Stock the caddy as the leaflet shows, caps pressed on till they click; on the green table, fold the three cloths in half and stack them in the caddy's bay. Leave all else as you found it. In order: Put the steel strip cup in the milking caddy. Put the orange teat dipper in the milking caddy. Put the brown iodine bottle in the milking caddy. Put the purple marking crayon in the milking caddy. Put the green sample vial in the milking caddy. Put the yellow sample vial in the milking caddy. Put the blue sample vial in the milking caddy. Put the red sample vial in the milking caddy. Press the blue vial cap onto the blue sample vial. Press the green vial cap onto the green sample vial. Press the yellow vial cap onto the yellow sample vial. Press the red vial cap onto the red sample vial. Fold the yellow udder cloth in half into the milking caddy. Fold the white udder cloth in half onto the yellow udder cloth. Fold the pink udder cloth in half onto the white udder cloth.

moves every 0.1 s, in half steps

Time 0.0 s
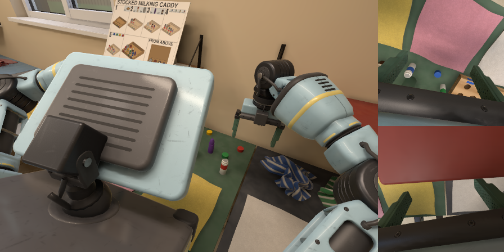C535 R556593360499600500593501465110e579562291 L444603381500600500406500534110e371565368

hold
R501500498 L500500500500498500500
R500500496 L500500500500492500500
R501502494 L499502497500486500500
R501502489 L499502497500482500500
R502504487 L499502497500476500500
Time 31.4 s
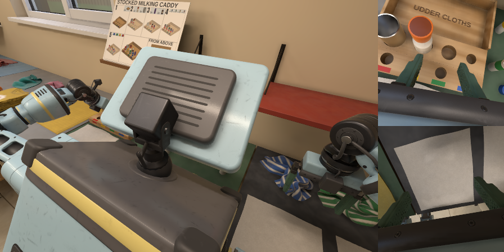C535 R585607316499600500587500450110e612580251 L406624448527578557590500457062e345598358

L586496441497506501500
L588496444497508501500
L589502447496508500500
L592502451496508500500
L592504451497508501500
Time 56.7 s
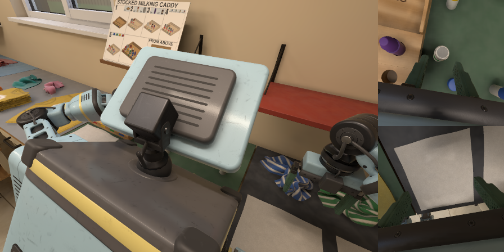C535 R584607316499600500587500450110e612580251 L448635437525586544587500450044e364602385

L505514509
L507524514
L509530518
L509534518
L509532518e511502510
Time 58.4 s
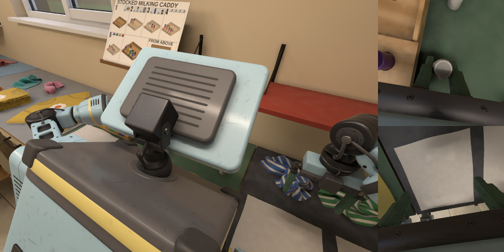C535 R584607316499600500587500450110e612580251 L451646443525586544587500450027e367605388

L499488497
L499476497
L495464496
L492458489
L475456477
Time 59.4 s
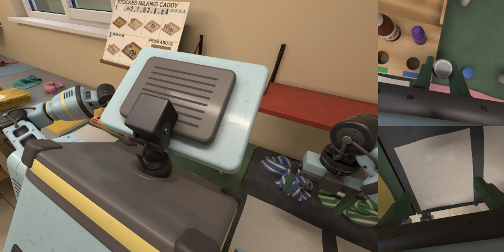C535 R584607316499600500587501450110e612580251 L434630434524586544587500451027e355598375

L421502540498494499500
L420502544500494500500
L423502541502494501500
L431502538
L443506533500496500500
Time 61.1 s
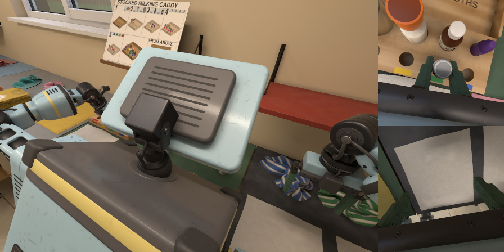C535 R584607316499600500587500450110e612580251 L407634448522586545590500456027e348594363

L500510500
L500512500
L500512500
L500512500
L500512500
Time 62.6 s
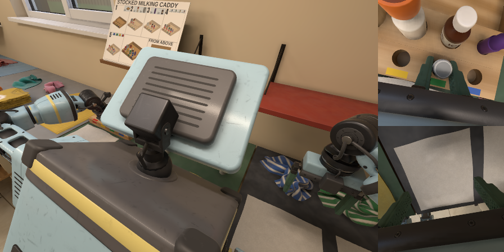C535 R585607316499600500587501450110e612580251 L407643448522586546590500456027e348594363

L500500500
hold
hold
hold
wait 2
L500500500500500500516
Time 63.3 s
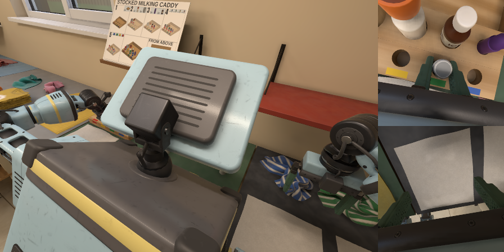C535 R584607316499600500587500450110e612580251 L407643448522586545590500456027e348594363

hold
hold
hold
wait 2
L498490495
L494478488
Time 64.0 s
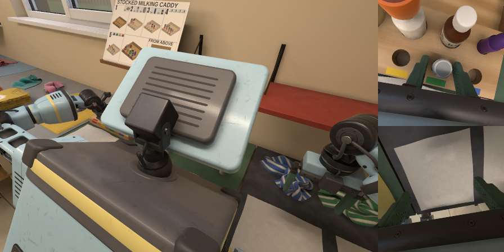C535 R584607316499600500587500450110e612580251 L407642448522586545590500456043e348594363

L490462480
L490454475
L499448473
L515450472501500498500
L552468478504502497500
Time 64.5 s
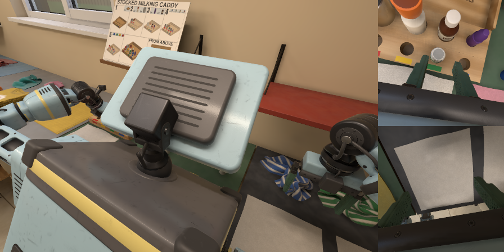C535 R584607316499600500587500450110e612580251 L407630442523586546590500456043e346592358

L586486486506504496503
L603494489506506496500
L604494490506504496500
L605494488508504497500
L604496492509504495500
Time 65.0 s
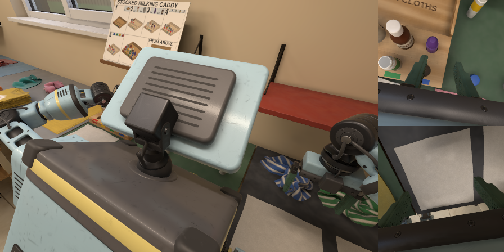C535 R584607316499600500587500450110e612580251 L433627438527582550588500453046e353597372

L596500508507504494500
L584508529506504496500e559528568
L571516556505502498500e559524561
L561520573504500497500e560524555
L554524577504500497500
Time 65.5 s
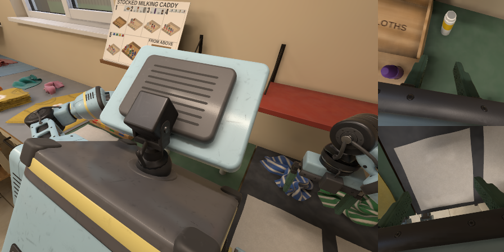C535 R584606316499600500587500450110e612580251 L453629446530579553587500451046e369604390

L549522574505500498500
L541518564
L532518550503500499500
L521516539
L514512527
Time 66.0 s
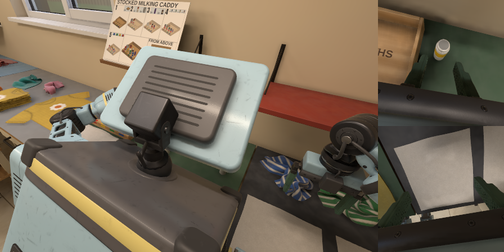C535 R585607316499600500587500450110e612580251 L465635464531577555587500451046e382610398

L507506514
hold
hold
hold
hold
L502506505
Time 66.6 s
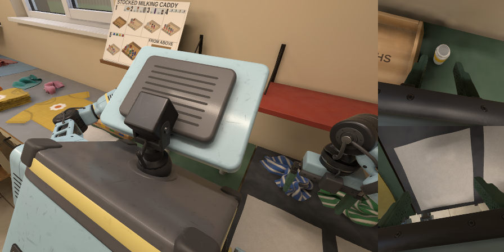C535 R584607316499600500587500450110e612580251 L466636466531577556587500451046e383610399

L506514510
L512522517
L514526522
L515528525
L514528522e516506508
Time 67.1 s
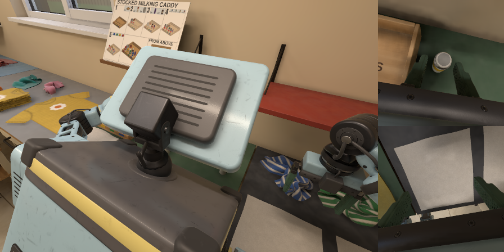C535 R584607316499600500587500450110e612580251 L469642471532577555587500451046e387613401

L512524517
L507516512
L504508506
hold
hold
L500500500501500498460
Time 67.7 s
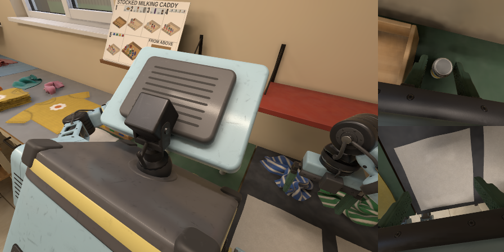C535 R584607316499600500587500450110e612580251 L470645473531577556587500451046e389614402

L500500500501500498460
L500500500500500500460
L500500500500500500468
hold
hold
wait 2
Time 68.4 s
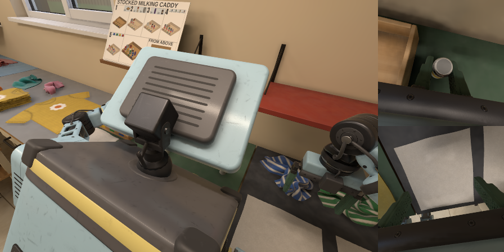C535 R584607316499600500587500450110e612580251 L470645473532577556587500451027e389614401

L499488497
L496476494
L492468485
L482466474
L470464457
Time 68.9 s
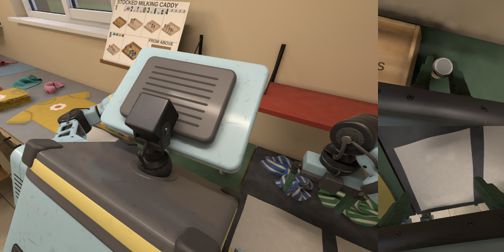C535 R585607316499600500587501450110e612580251 L468638469532576556587500451027e386612400

L459466441
L453466431
L451464426
L449464425
L447464424
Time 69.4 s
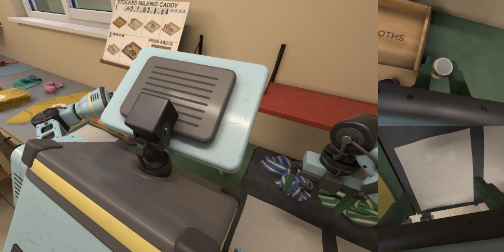C535 R584607316499600500587501450110e612580251 L456629452532576556587500451027e370606391

L447464424
L444466431
L430474460499498502500
L414482490499496502500
L405486508498496499500
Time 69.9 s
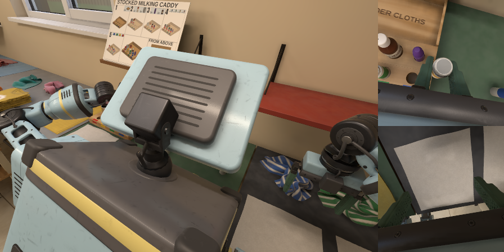C535 R585607316499600500587501450110e612580251 L436621439530577557588500452027e354597374

L403488514498494499500e455474426
L404490521500494500500e466484435
L406492531502494501500
L408498540
L412502547500496500500
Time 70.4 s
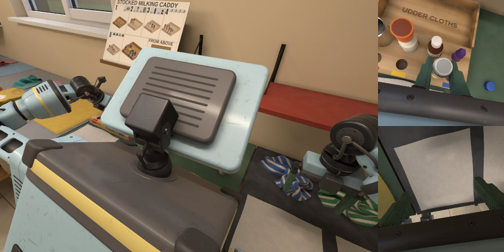C535 R584607316499600500587501450110e612580251 L413619445528577558590500456027e346592358

L414502550500494500500
L417506549500494500500
L434518542500496500500
L452530531502496501500
L475544515e499504497
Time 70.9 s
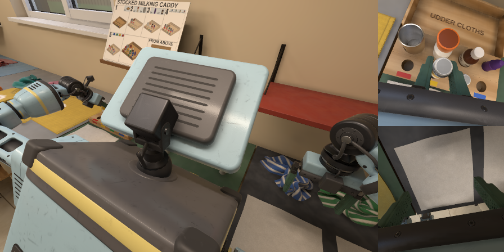C535 R584607316499600500587501450110e612580251 L393623457526577559591500460027e345591356

L491552505e497508496
L500544500
L501530498
L499518497
hold
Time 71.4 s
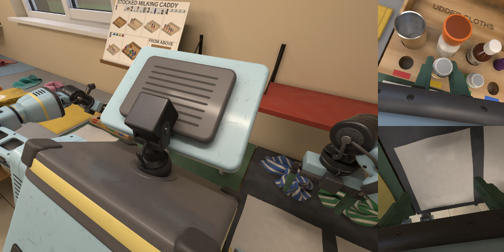C535 R584607316499600500587500450110e612580251 L392633457526576559592500460027e345592355

L500500500
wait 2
L502502501
L502506501
L500510500
L500512500
L499510502
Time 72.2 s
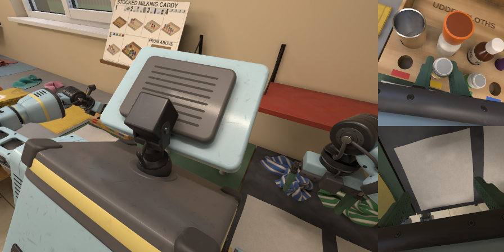C535 R584607316499600500587500450110e612580251 L392635457526576559592500460027e345592356

L500510500
L500512500
L500512500
L500512500
L500512500
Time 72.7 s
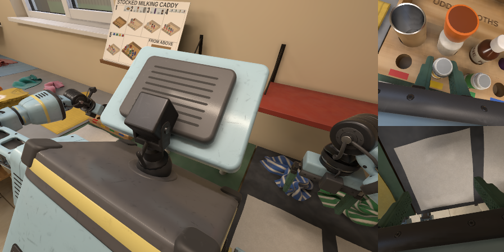C535 R584607316499600500587500450110e612580251 L392638458526576559592500460027e345592356

L500512500
L500510500
L500510500
L500512500
L500512500
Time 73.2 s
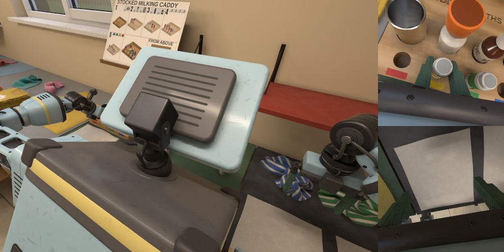C535 R584607316499600500587500450110e612580251 L392641458526576559592500460027e345592356

L500512500
L500512500
L500512500
L500500500
hold
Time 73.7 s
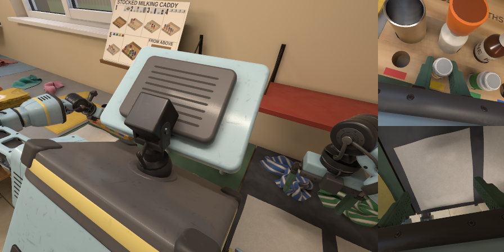C535 R585607316499600500587501450110e612580251 L392642457526576559592500460027e345592356

hold
hold
hold
hold
L500500500500500500516
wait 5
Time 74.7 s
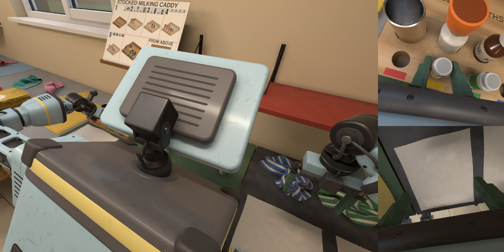C535 R584607316499600500587500450110e612580251 L392642458526576559592500460041e345592356

hold
hold
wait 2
L497492492
L494480484
L490466475
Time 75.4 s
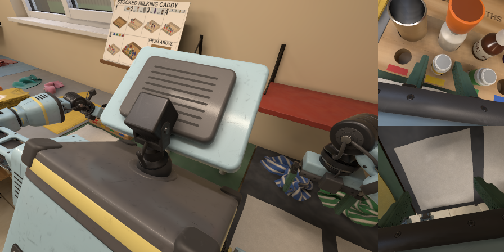C535 R584607316499600500587500450110e612580251 L391639455526576559592500460043e344591354

L487458467
L490452460498502499500
L504450455497502501503
L539464454496504503500
L574482455495506502500e503500508
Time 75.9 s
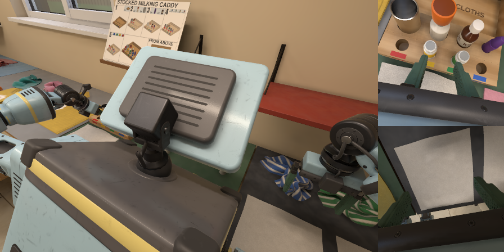C535 R584607316499600500587500450110e612580251 L395628444526578557591500458046e342587346

L592492460493508501500e504510524
L595494459492508503500e509512537
L594498456494508504500
L595502454494506504500
L595504454492506503500
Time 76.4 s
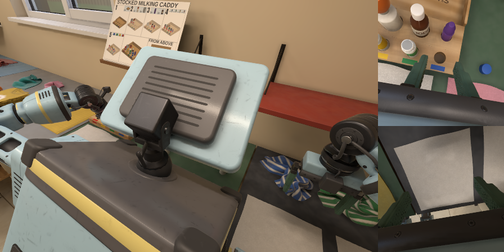C535 R584607316499600500587500450110e612580251 L421627432527582551588500453046e345590355

L595506454492508503500
L593506453494508504500
L593504453494506504500
L593504453494506504500
L593504453494506504500
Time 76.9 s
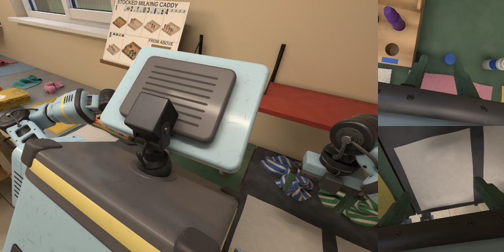C535 R584607316499600500587500450110e612580251 L446629419527586544585500447046e356598377

L595504454494506504500e583534592
L592504455492506503500
L587506457495506502500
L579510460495506502500
L565516466
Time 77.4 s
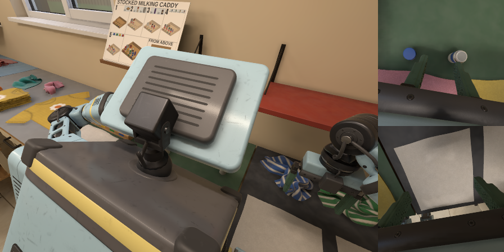C535 R585607316499600500587500450110e612580251 L469630408527588538582500443046e381606398

L551522471
L537522478
L525516485
L512508493
hold
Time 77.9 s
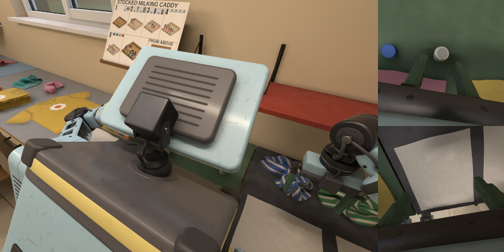C535 R585607316499600500587500450110e612580251 L477635404527588538582500443046e392610403

hold
hold
L503506504
L506516507
L508526511
L509532513
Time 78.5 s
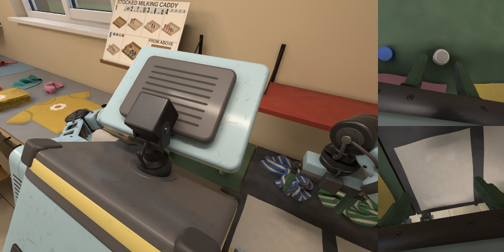C535 R584607316499600500587500450110e612580251 L478639405527589538582500443046e392612403

L510534516
L510532516e496508498
L507526512
L506518510
L505510504
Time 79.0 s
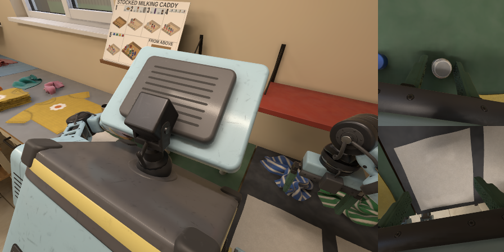C535 R584607316499600500587500450110e612580251 L480646409527589538582500443046e392615403

hold
hold
L498500499500500500460
L500500500500500500460
L500500500500500500462
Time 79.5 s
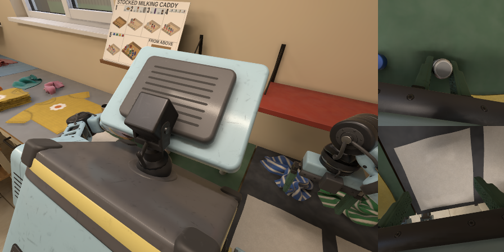C535 R584607316499600500587500450110e612580251 L480646409527589538582499443027e392615402

hold
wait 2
L499488502
L497476501
L496462503
L491456505
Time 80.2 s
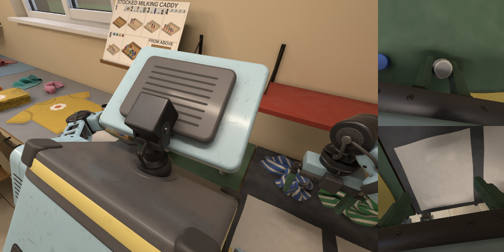C535 R584607316499600500587500450110e612580251 L480642409527588538582499443027e392613403

L472458513500498500500
L450466525500496500500
L433474535500496500500
L422480538500496500500
L417482540500494500500
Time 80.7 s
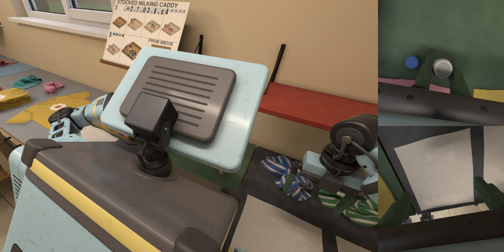C535 R584607316499600500587501450110e612580251 L468633415526588539583499445027e378607397

L416486542499494502500
L417492545499494502500
L419496546502494501500
L419500546502494501500
L417500545500494500500
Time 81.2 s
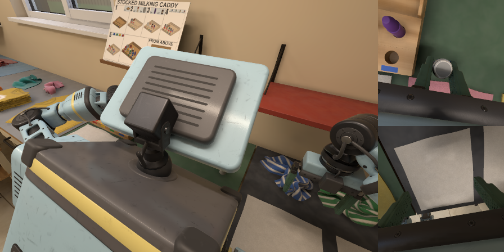C535 R584607316499600500587501450110e612580251 L446630427523589540586500449027e360601382

L421500545
L428500539500496500500
L440504534
L452508526502496501500
L466512520
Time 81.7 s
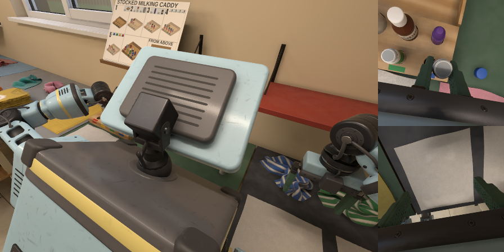C535 R584607316499600500587501450110e612580251 L425631438522589541588500453027e352596371

L476512513
L488508507
hold
hold
hold
L500502500
